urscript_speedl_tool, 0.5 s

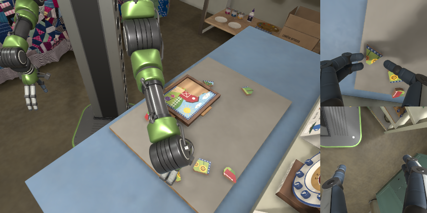R -522 702 632, 3 97 -24, 8 -24 -97, 126, tips 0 -75 146, 12 74 147, -12 74 147. L 82 644 275, 0 100 0, 58 0 82, 40, tips 0 29 129, 12 -28 131, -12 -28 131. Base. Camera 1496, 4 76 65, 100 -5 0

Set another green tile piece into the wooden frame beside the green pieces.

speedl(in_tool([0.000, 0.000, 0.000, 0.00, 0.00, 0.00]), a=5) # right
rq_move(0) # right
set_thumb([0.000, 0.000, 0.000]) # right
set_index([0.000, 0.000, 0.000]) # right
set_middle([0.000, 0.000, 0.000]) # right
speedl(in_tool([0.001, -0.001, 0.042, 0.00, 0.00, 0.00]), a=5) # left
rq_move(173) # left
set_thumb([0.000, 0.000, 0.000]) # left
set_index([0.000, 0.000, 0.000]) # left
set_middle([0.000, 0.000, 0.000]) # left
set_base([0.000, 0.000, 0.000])
